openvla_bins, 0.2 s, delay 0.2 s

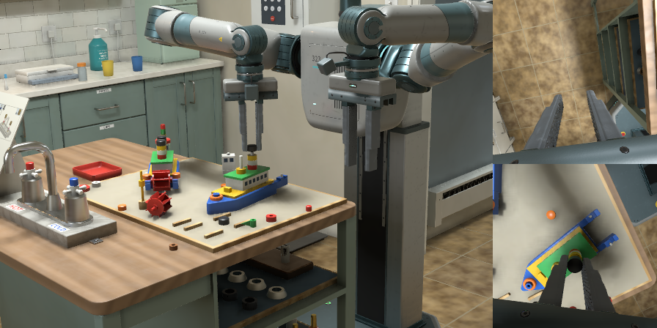R 13 -46 1887, 3 96 27, 100 -5 8, 24. L 220 -4 1465, 3 96 27, -65 -19 74, 40. Base. Camera 611, -3 -96 -27

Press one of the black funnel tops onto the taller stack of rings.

128 132 130 128 128 128 0 128 128 128 128 128 128 79 128 128 128
